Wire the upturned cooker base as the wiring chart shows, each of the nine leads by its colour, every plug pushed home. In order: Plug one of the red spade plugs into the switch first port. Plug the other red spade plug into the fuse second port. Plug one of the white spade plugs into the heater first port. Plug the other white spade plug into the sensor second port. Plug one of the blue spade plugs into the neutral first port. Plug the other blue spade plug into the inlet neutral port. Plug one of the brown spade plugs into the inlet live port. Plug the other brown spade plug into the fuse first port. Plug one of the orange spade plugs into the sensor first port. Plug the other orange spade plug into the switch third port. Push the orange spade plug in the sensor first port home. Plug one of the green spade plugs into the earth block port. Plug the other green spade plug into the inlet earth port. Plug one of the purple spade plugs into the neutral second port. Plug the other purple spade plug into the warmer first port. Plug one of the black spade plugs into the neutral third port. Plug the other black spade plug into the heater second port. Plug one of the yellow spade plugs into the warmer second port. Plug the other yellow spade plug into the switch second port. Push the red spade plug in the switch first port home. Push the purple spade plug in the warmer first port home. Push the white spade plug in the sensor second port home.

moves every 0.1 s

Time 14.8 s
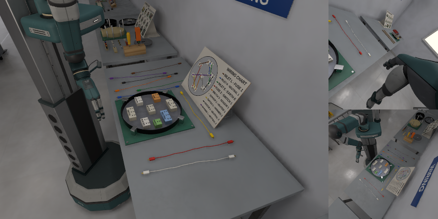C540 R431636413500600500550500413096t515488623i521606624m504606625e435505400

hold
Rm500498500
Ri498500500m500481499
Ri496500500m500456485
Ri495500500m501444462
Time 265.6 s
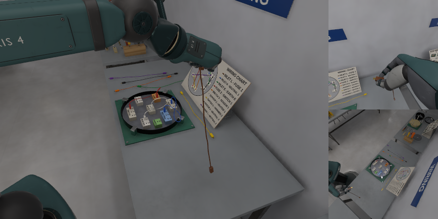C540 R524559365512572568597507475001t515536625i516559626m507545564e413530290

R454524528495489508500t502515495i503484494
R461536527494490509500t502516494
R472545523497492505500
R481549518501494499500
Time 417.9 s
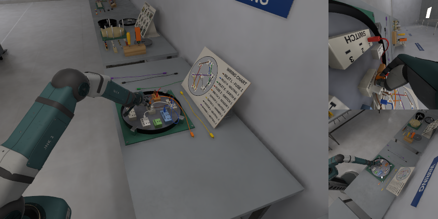C540 R483675470562574526470492595000t515538624i516559625m507544564e437577369

hold
hold
R500501501504503503500
R500503502508505505500
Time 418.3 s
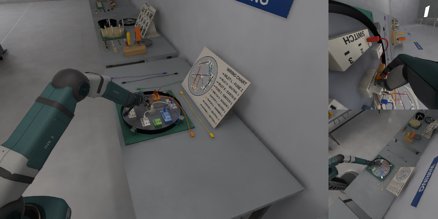C540 R483675471561575527473488595000t515538624i516559625m507545563e437578369

R500505501508505505500
R499506500507504504500
R500507500505503503500
R500507500504502503500
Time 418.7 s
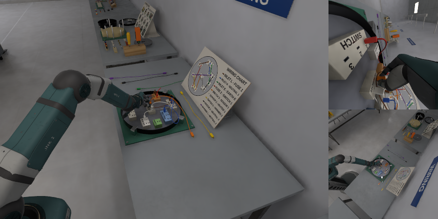C540 R483676471558575531479477595000t511538623i516559625m507545563e437579369

R500507500t509522491
hold
hold
hold
hold
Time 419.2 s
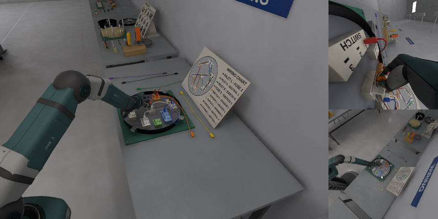C540 R483676471558575532480476595000t511538623i516559625m507545563e437579369

R500504500t505512496i502487495
R500502500t499500500i500499500
Rt500498500i500502500
R500502500498499500500t500497500i500502500
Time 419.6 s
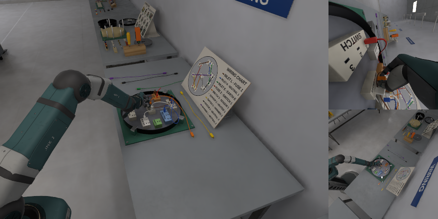C540 R482676471558576531480477595002t510536623i515562626m507545563e437579369

R500499501492496495500
R500495502487492492500i500501500
R500495502489493493500
Ri500499500
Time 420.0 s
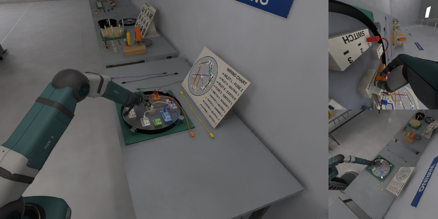C540 R483675471562574526470492595004t510535623i516563626m507545563e437578369

Ri500499500
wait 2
Rt505502501i501494500m499499511
hold
Rt504503501i500496500
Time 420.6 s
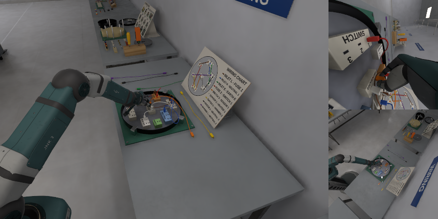C540 R483675471562574526470492595002t513535624i516560626m506543571e437578369

Rt502507498i501491497m500500502
Rt502517493i503482492m500500497
Rt503525489i505475488
Rm500500497
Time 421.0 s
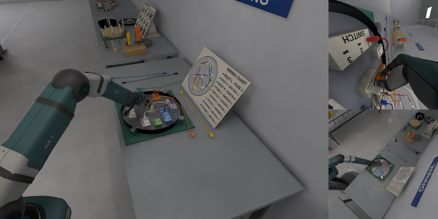C540 R483675471562574526470492595000t514536624i516558625m506544571e437578369

Rt503525490i504475489m500500497
Rm500500497
Rm500500497
Ri503475488m500500497
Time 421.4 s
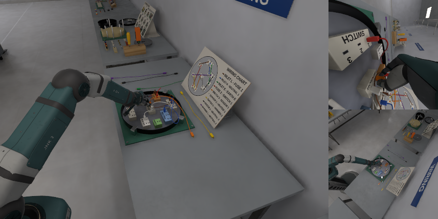C540 R483675471562574526470492595000t513537624i518558626m506544568e437578369

hold
R500501499502501501500i503474488m500500497
R500503499506504504500
R500504498508505505500
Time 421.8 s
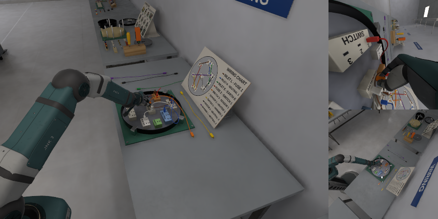C540 R483675471561575527473487595000t512537624i516558626m506544565e437578369

R500505498507504504500t505523490m500501498
R500506499505503503500
R501507499504503503500
R501508499503502503500
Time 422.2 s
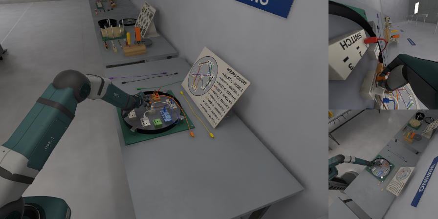C540 R483676471558575531478477595000t509538623i516558626m506545563e437579369

R500507499
hold
hold
Rt510522491
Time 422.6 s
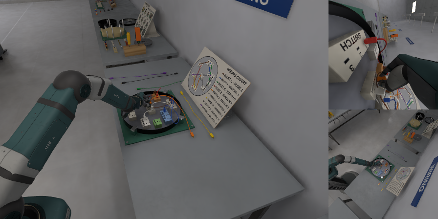C540 R482676471558575532480475595000t508539623i516559626m506545563e437579370

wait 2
R500504499t505511496i502486495
R500502500t499500500i500499500
R500501500t500498500i500502500
R500499500t500496500i500504500
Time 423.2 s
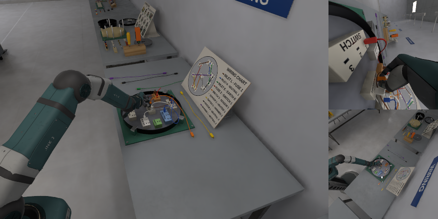C540 R482676471558575531480476595001t507537623i515560626m506545563e437579369

R497495499
R492488497500499500500
R485474495500498500500t502498501m500500502
R482463493498497500500t504498501i499500499m500499505
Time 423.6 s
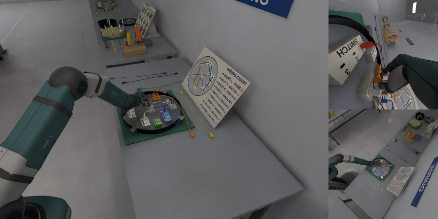C540 R479671470557575532478476595005t508534623i516563626m506545563e435574367

R487464491491494495500t505498501m500497506
R496472490483490489500t505499501i500499500m500499507
R504483489476485484500t503499501i500499500
R508491488472481482500m500501504
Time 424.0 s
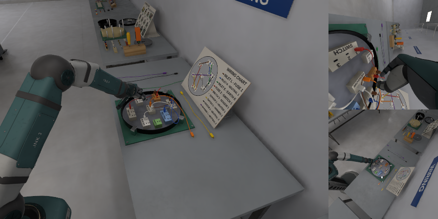C540 R477659466563573525464500593006t514532624i515563626m506543571e432564362

R509495487470478483500
R509495486470475484500m500500502
R508495485471473486500t501500500m500500502
R507496485472472489500
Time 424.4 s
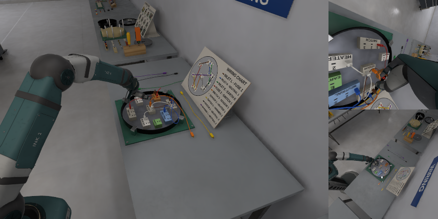C540 R480657460572566520440546566006t515532625i515562625m506543573e433563361

R505497485472470491500
R504497485473468493500
R503497485474467496500
R502497485475467498500
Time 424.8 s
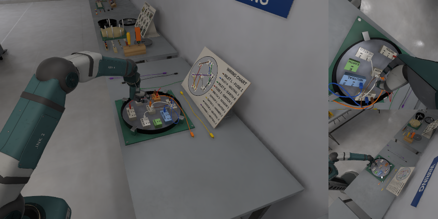C540 R481655454569567527428568513006t515532624i515562625m506543574e434567363

R500498485476466501500
R499497485478465504500
R498497484479465506500
R497497485480466509500
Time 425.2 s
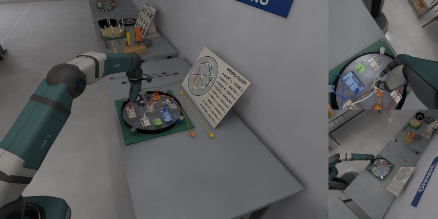C540 R480654448550579534434561456006t515532624i515562625m506543574e437573366

R496497488484472509500
R496499492488479508500
R497500495494489505500
R499501498
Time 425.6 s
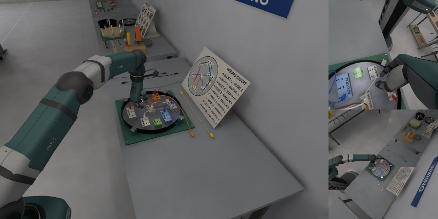C540 R478654444531590532446544428006t515532624i515562625m506543574e439580369

hold
hold
R500500501500500500500
hold
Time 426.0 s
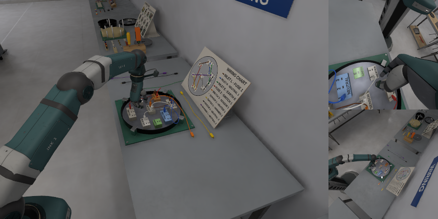C540 R478654444531590532447544428006t515532624i515562625m506543574e439580369

hold
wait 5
B503500500
B513500500
R500501500 B527500499
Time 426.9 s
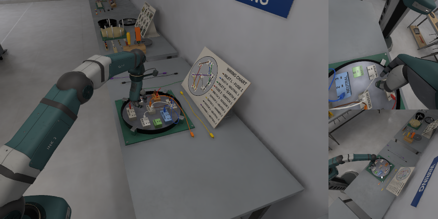C540 R476653446530590533447544427006t515532624i515562625m506543574e438580372

B541500494
B552499490
B560498491
R500500501 B564498492
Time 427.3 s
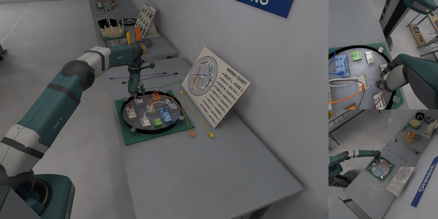C540 R473654466530590533447544427006t515532624i515562625m506543574e434580391

B564498495
B560498497
B553498498
B542498499
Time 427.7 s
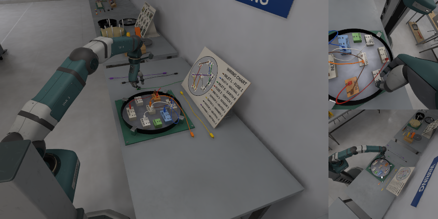C540 R470654490530590532447544428006t515532624i515562625m506543574e431581415

B529498500
B515498501
B505498498
B502498488
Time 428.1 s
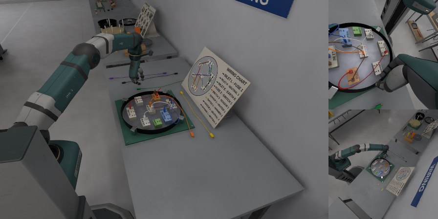C540 R470654497531590532446544428006t515532624i515562625m506543574e430581423

B505498474
R502501500 B509498460
B511498450
B513498441
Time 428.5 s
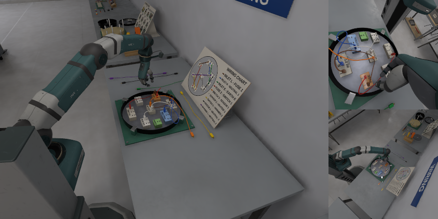C540 R486654492534590528439544434006t515532624i515562625m506543574e439580422

B515498433
R501500500 B517497426
B517497422
R501500499 B518497422
